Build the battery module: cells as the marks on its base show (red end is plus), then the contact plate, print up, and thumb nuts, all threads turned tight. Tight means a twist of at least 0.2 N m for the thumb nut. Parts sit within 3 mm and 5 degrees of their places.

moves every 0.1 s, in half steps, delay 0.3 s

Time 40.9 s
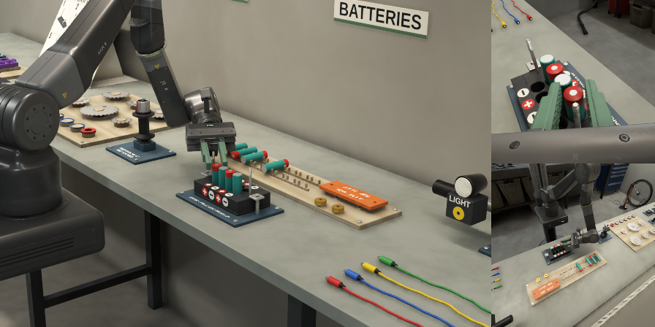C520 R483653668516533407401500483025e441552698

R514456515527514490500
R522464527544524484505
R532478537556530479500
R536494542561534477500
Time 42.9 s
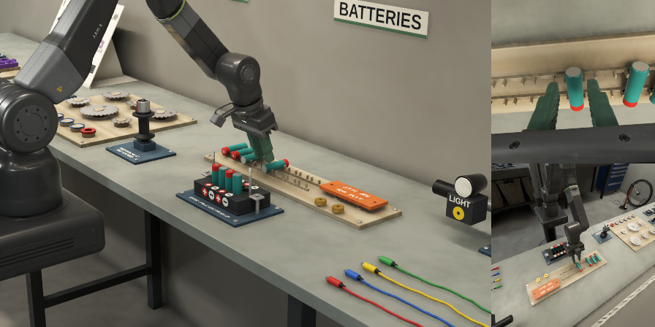C520 R510660701527594521439500579030e443530669

hold
R496516499
R496532499
R498534499
R498526499
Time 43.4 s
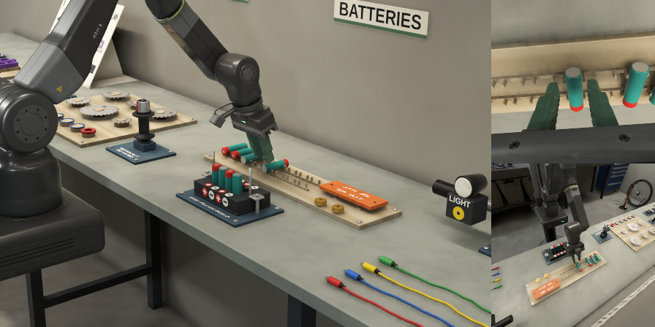C520 R510661701527594521439500579030e444531670

R498516499
R498508499502500501479
R498502499
R498500499500500500500
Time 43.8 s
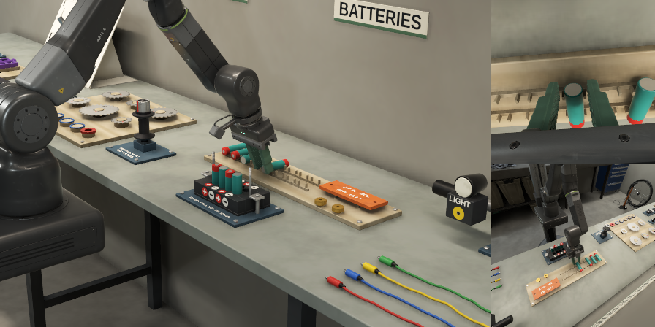C520 R510667701527594521439500579030e446534672

hold
hold
hold
R499494497
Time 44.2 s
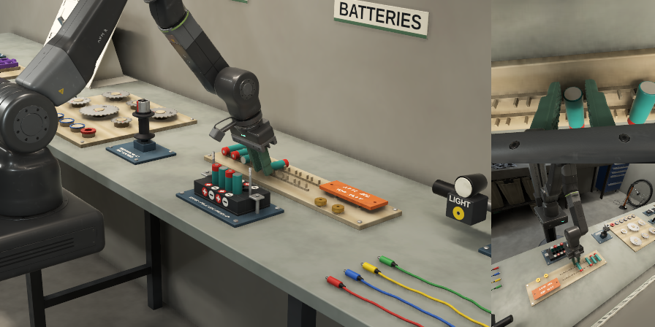C520 R510668701527594521439500579020e447535672

R497476490497500501500
R496458482492496506500
R494450470474490514500
R492448457455482526500
R492450451444478533500
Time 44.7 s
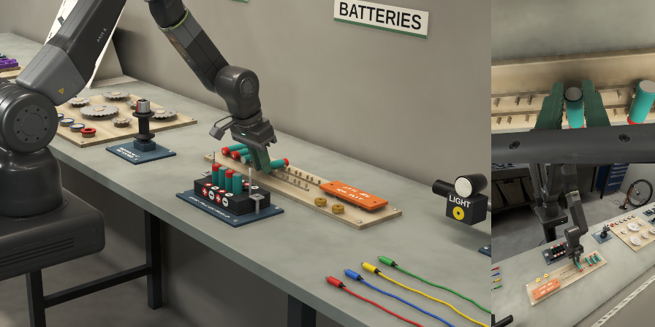C520 R510666701526594520439500579020e446534671

R490456445441476536500
R488462443439474536500
R488464443439474536500
R486466442438474537500
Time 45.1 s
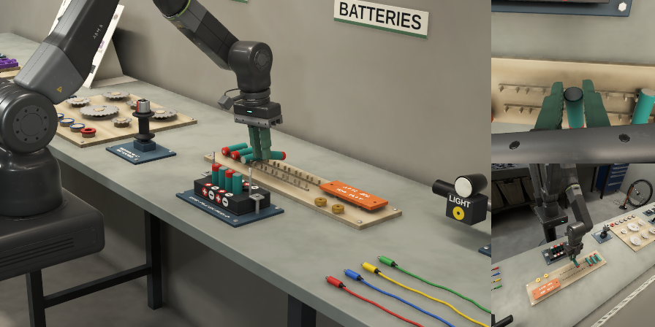C520 R508655692508599494429510569020e444531669

R485470440438474537500
R483474439437474535500
R484478437437476535500
R481484438441476534500
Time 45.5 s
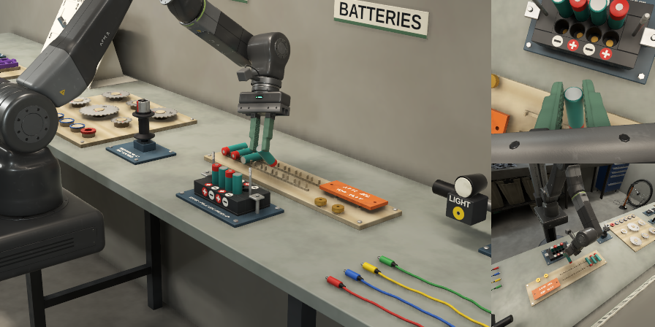C520 R506648680487586450413514547020e449539676

R479490440449480531500
R479500446465486520500
R480508455484494509500
R486506474
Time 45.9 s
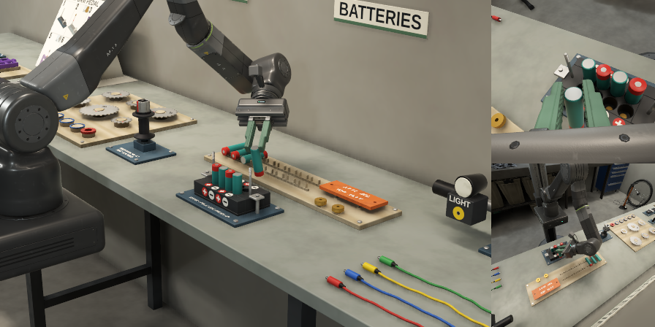C520 R502643666481550416403506525020e455551684

hold
hold
hold
R498500499
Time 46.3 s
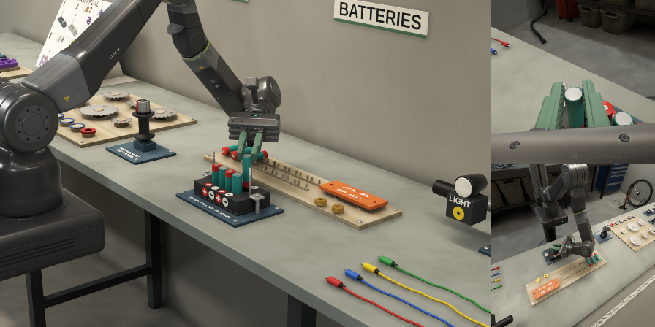C520 R499644657483534408402500518020e457553684

R499504497499498502500
R499506496501498504500
R497508497
R496510499
R498510499
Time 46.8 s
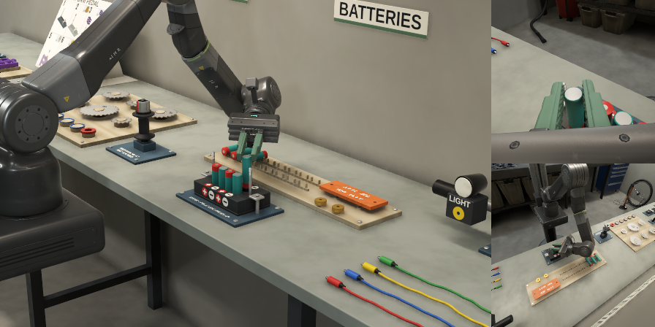C520 R499644657483534407402500518020e457554684

R500510500
R499510497
R499510497
R498510499
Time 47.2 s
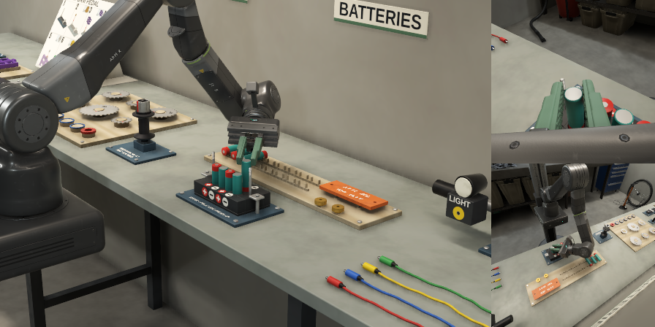C520 R499647657483534408402498517020e458555685

R498510499
R498510499
R498510499
R498510499
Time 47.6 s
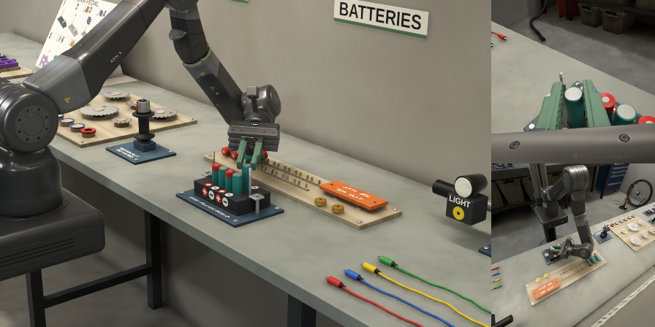C520 R499650657483534408402498517020e459557686

R498508499
R499508497
hold
hold
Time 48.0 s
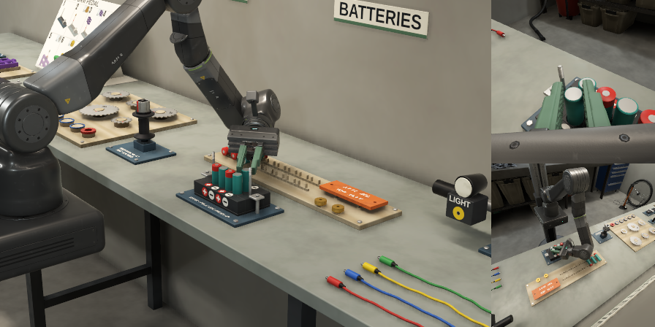C520 R499652657483534408402498517020e459559686

R498500499500500500510
R498500499500500500505
hold
hold
hold
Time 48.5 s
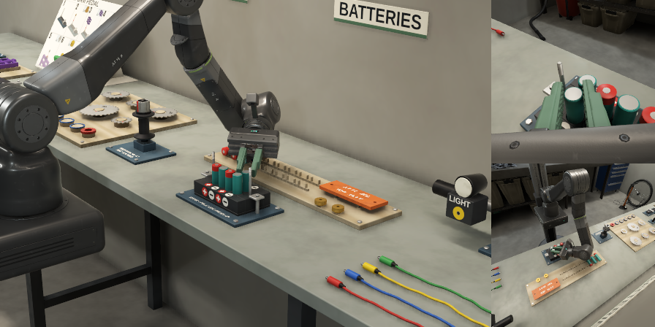C520 R499653657483534407402498517020e460560687

hold
hold
R497494514503502499500
R496486535503502497500
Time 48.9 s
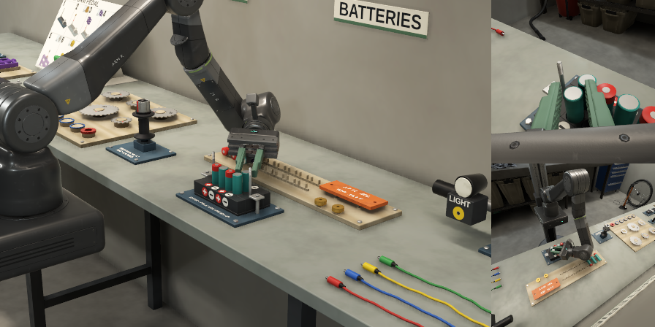C520 R499653657483534407402498517025e460560687

R491486561517506489500
R488494581538516477505
R486500593551522469500
R486506599557524465500
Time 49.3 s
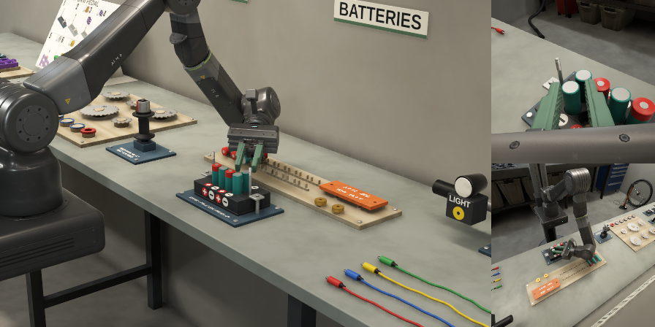C520 R498652662482537409402500519025e459559688

R486508599559524464500
R489510598559526464500
R490512594561526466500
R490514594561524464500
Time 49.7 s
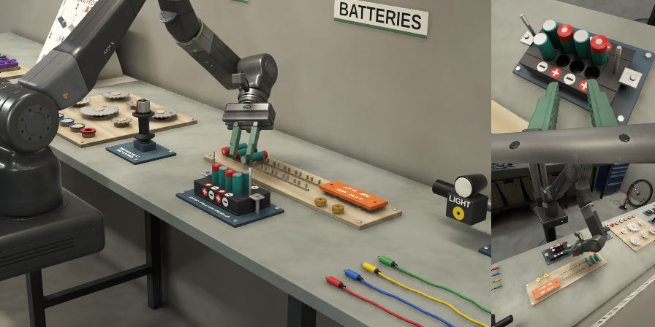C520 R495652686484576437409513539030e447545686

R489514592559524464500
R490514588559526464500
R491514580557524465500
R493516568554522468500
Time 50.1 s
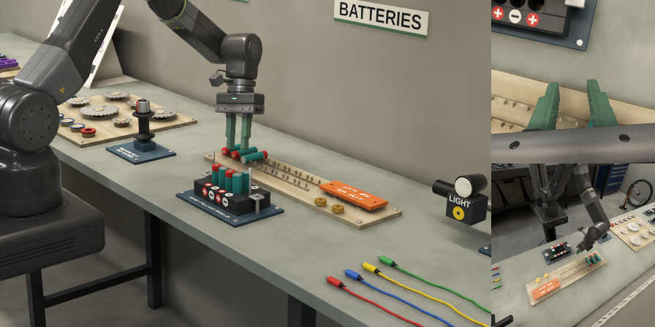C520 R493655705497596474421514560030e440537682

R495516551543516475500
R497516533529510483500
R497510516516504491500
R497504503
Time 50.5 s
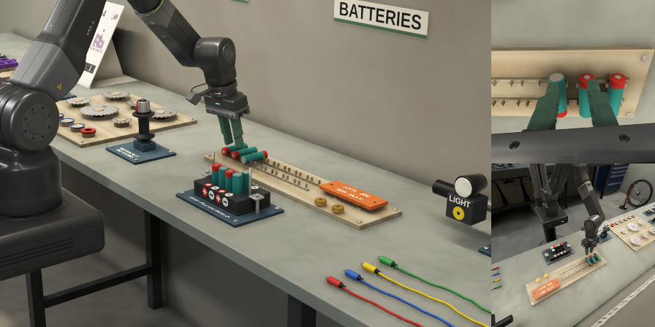C520 R492658722521597512436504577030e432530680

hold
R499500497500500500500
hold
hold
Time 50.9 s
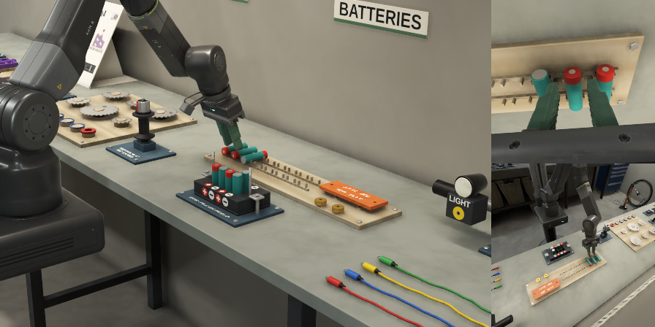C520 R492660725527594521439500579030e431531681

R499510497
R499526497
R499532497
R499528497
R497520497
R499512497501502498479
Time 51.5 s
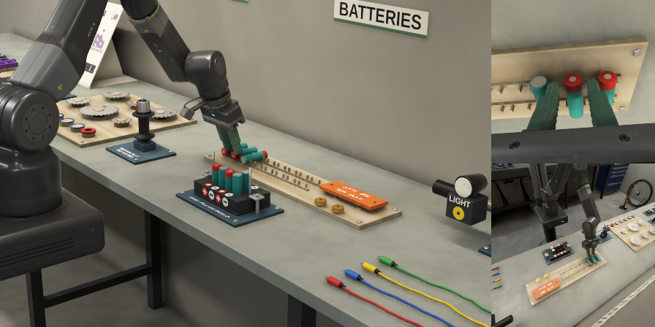C520 R492664725527594521438500579030e433532683

R498504499
R498500499500500500500
hold
hold
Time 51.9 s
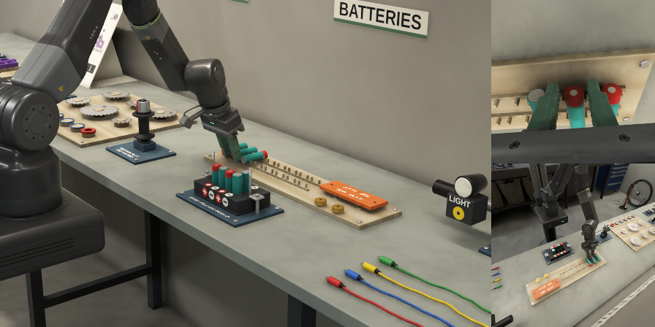C520 R492668725527594521439500579030e435535685

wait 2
R501484490
R503464480495498502500
R508450458479492512500
R509446438460484522500
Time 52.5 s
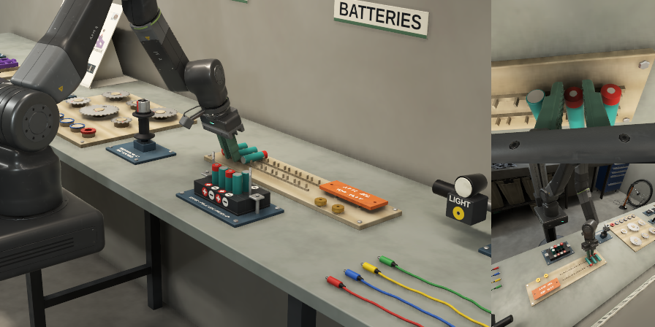C520 R491668725527594521439500579020e434535684

R510448425447476530500
R510452419439474536500
R508458416436474537500
R508462416437472535500
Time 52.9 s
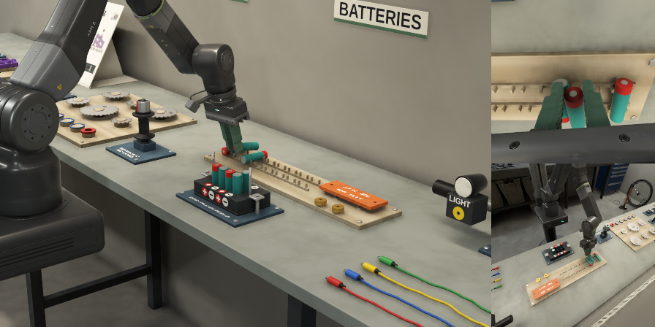C520 R493659717518598507433506574020e434531679

R509466414437472535500
R508468412437474535500
R506472411437474535500
R504476410435472534500
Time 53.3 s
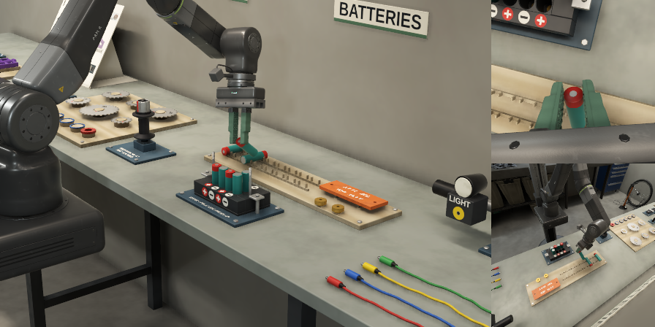C520 R495650699495593464417516553020e440536681

R502480410437472533500
R499486413442476532500
R495498424460482524500
R489508441480490510500
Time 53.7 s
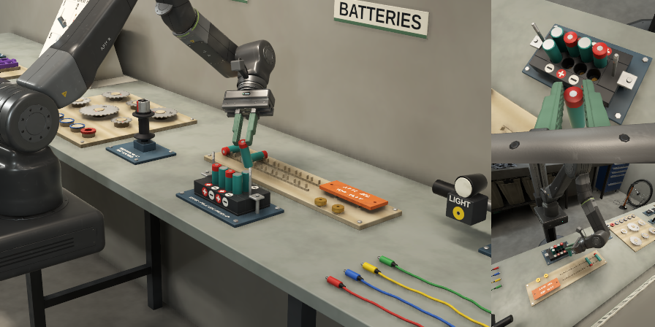C520 R497644680485563424405511528020e448546687

R489506464493496502500
hold
R499500497
hold
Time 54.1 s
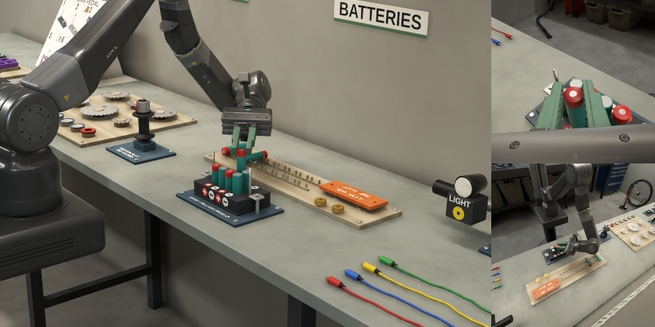C520 R496644664488535407401500513020e453553688

hold
R497500497
R497504497
R499506497
R498508499
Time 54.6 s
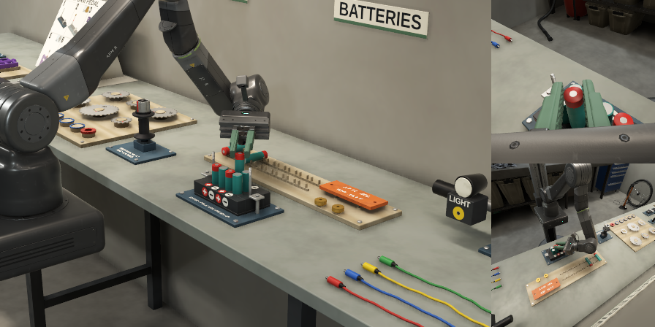C520 R495644662488534407401500512020e453553688

R498510499
R499510497
R498498499
R499498497
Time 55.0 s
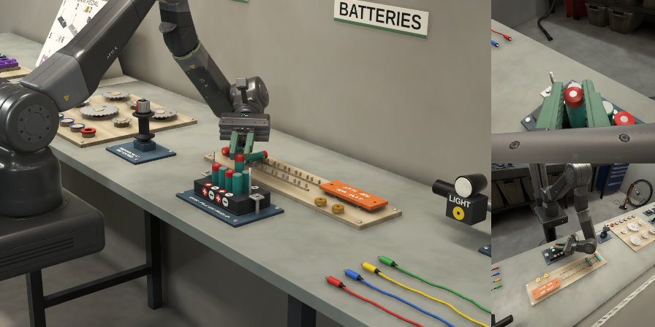C520 R495646662488534407401500513020e453553688

hold
hold
hold
hold
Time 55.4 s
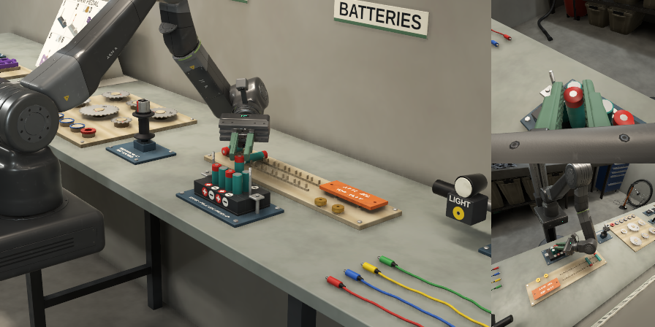C520 R495646662488534407401500512020e453554688

R499492497
R499488497
hold
R500496500
hold
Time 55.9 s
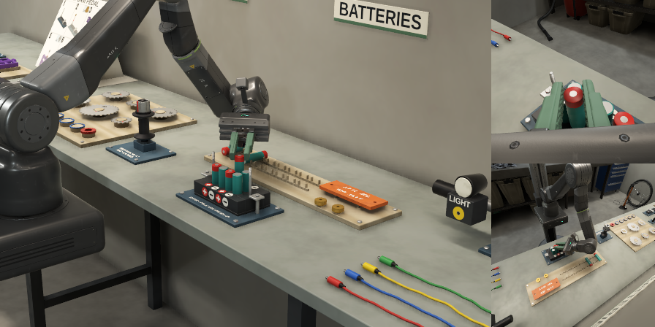C520 R495645662488534407401500512020e453553688

hold
hold
R497500497
R496504499
R498506499
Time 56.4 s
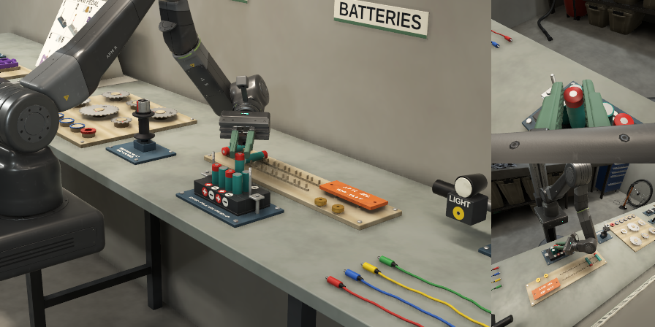C520 R495644662488534407401500512020e453553688

R498508499
R499510497
R499510497
R499498497
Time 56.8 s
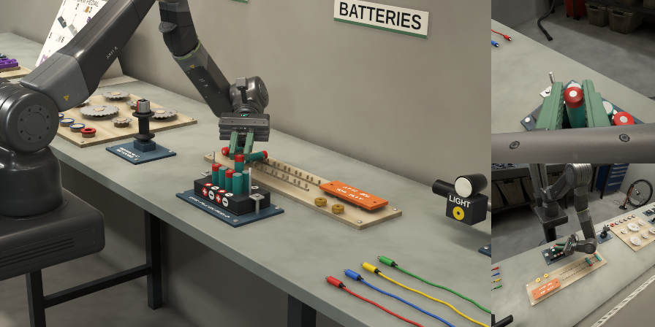C520 R495646662488534407401500512020e453553688

hold
hold
hold
hold
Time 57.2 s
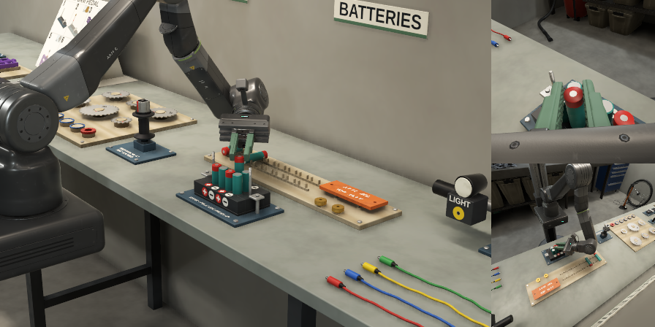C520 R495646662488534407401500512020e454554688

hold
R498492499
R500488500
R500490500
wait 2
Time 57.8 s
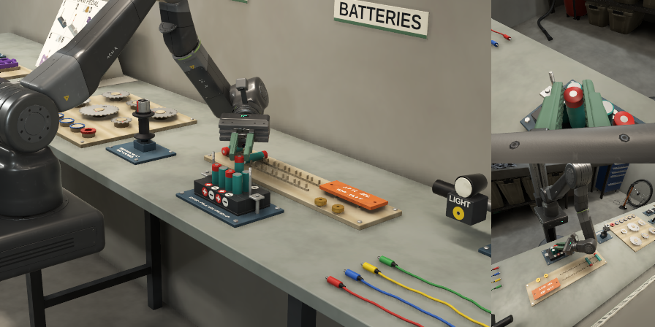C520 R495645662488534407401500513020e453553688

hold
R499500497501500498500
R497502497499502496500
R497506497
R498508499
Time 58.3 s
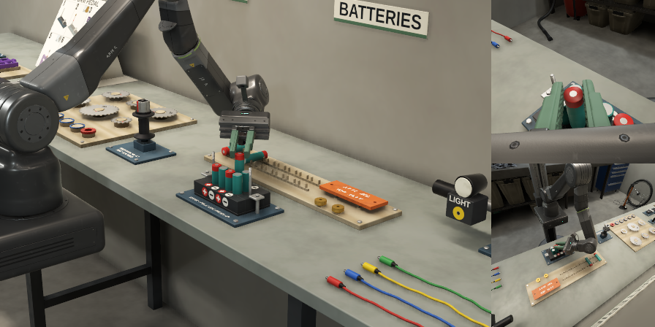C520 R495644662489534407401501512020e453552688

R500510500
R498510499
R499498497
hold
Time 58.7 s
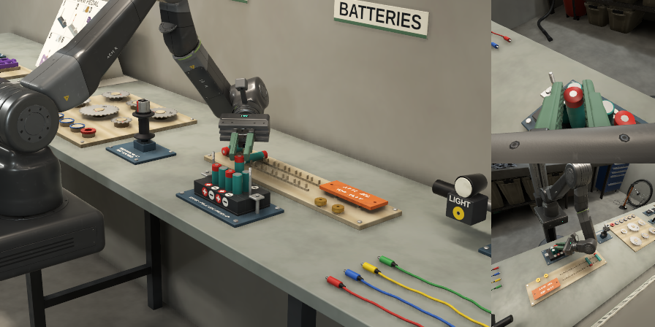C520 R495646662488534407401502513020e453553688

hold
hold
R498498499
hold
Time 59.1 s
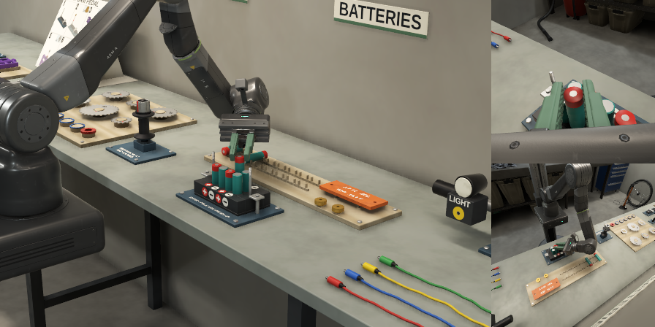C520 R495646662488534407401502513020e454554688

hold
R498494499
R498488499
R498490499501498503500
hold
R501498498500500500500
hold
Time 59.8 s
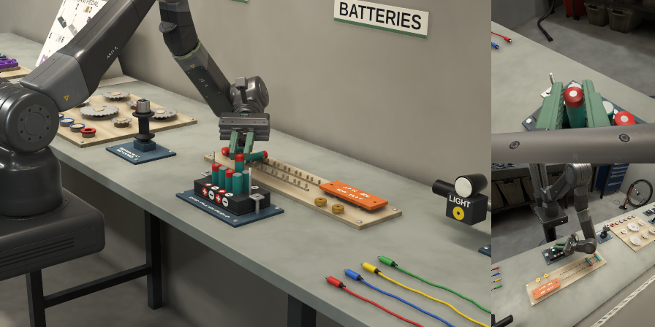C520 R495645662488534407401502513020e453553688

hold
R498500499
R498502499
R498506499499500497500
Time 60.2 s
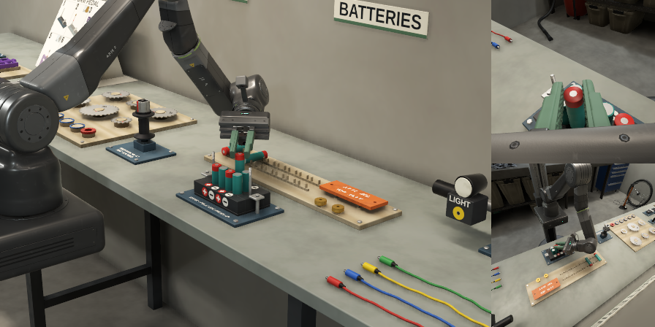C520 R495644662488534407401501513020e453552688

R498510499
R498510499500500500500
R499510497
R499514497
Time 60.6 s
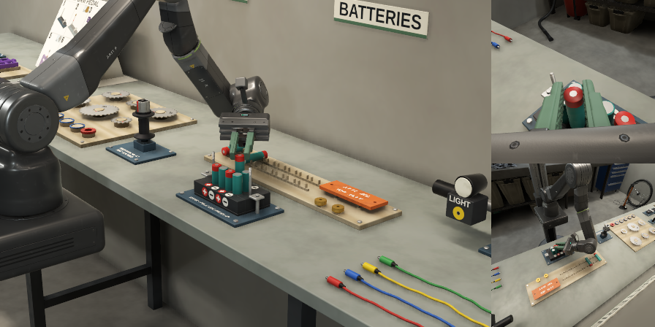C520 R495646662489534407401502513020e453553688

R499498497
hold
R499498496
hold
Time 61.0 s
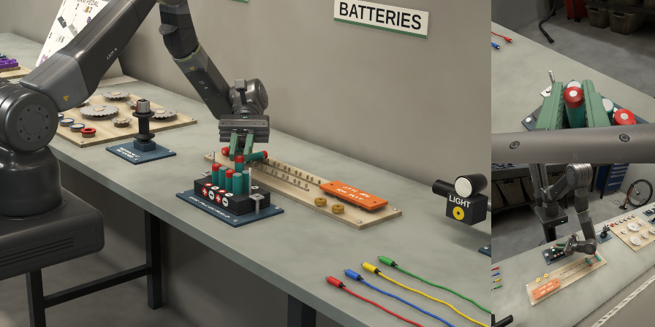C520 R495646662489533406401502513020e454555689

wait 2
R499494497506500502500
R497490497511500504500
hold
R499498497504500501500
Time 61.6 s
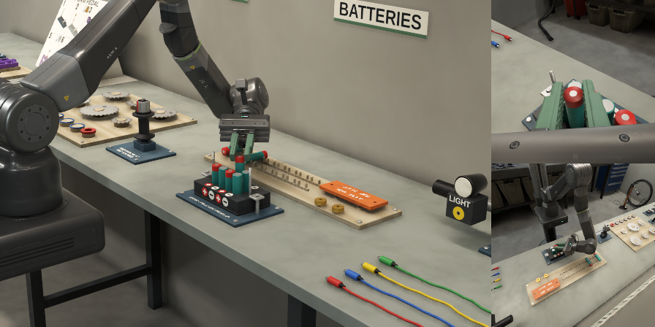C520 R495646662488535407401502513020e453554688

R500500500
hold
hold
hold
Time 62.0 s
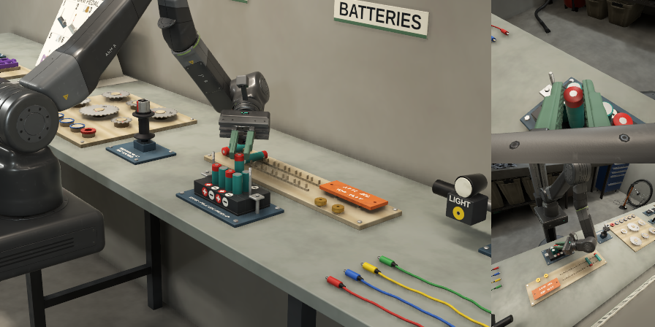C520 R495645661488539409401499513020e453551686

hold
R498500499
R498504499499500497500
R499508497
R499510497500500500500
R499510497
R498510499
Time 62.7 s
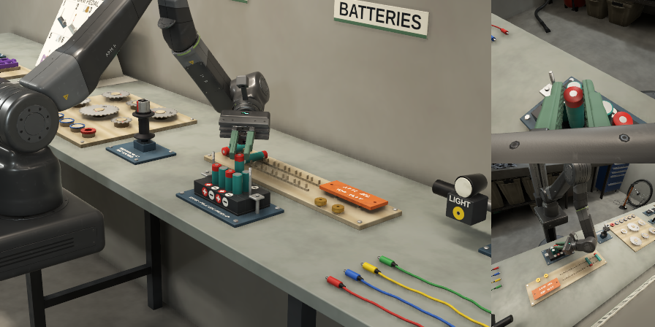C520 R495645662488539409401500513020e453551687

R498510499
R498510499
R499510497
R499510497
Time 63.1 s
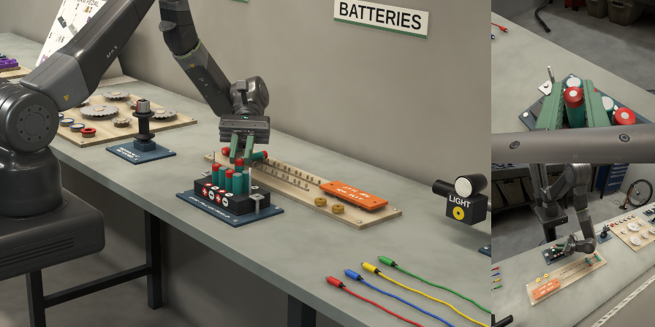C520 R495648662488539409401500513020e453553687

R498510499
R498510499
R499510497
R499508497
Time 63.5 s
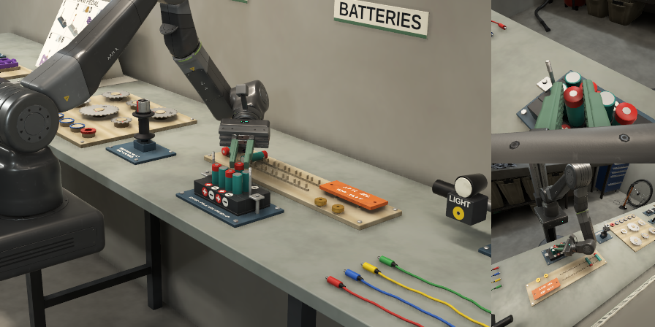C520 R495650662488539409401500513020e454554688

R498504499
R498502499
hold
hold
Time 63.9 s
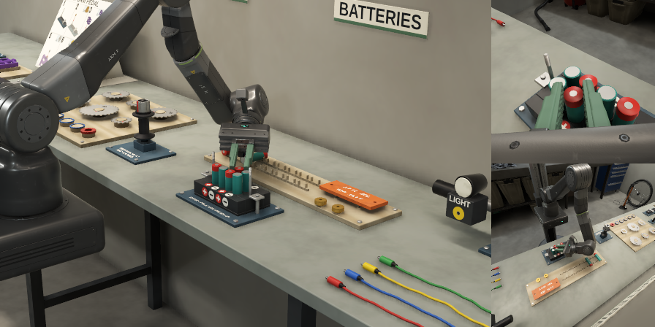C520 R495653662488539409401500513020e455556689

R499500497500500500510
R499500497500500500505
hold
hold
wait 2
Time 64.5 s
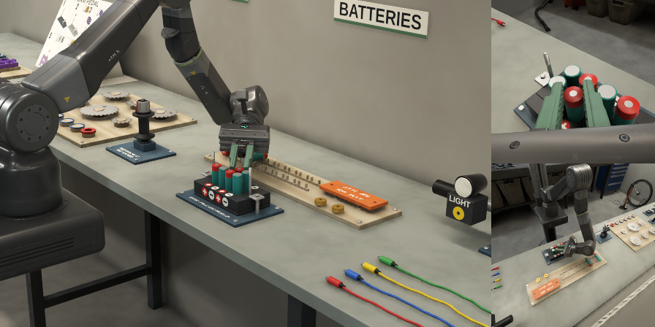C520 R495653662488539409401500513022e455556689

R499496508503500499500
R500488525505502498500
R499484544513506492500
R501490562532514482500
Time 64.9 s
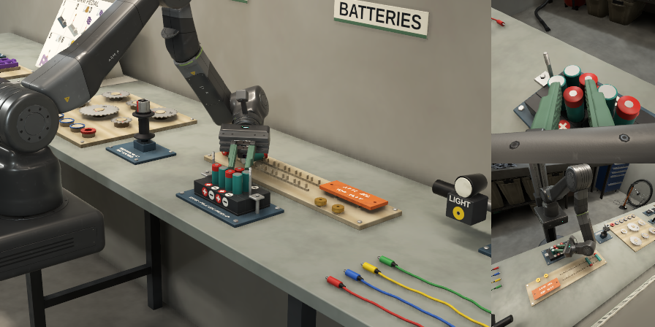C520 R495653662488539409401500513025e455556689

R502500573545520474505
R502504577553524470500
R502508579558528468500
R502510579561528466500
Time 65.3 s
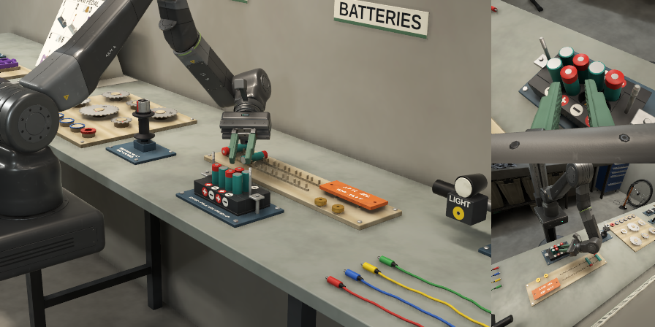C520 R495651673486555418402507521025e452552689

R502512577558526468500
R503512575558526468500
R504512573558526468500
R503512571559526466500
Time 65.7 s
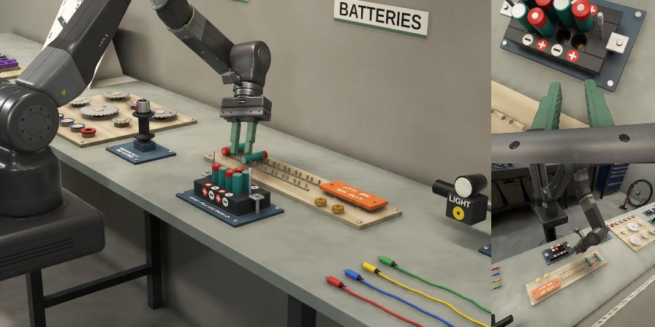C520 R496653691491587452412516545029e445541684

R502514566558526468500
R502516560553524470500
R502516547545520476500
R501514532531512483500
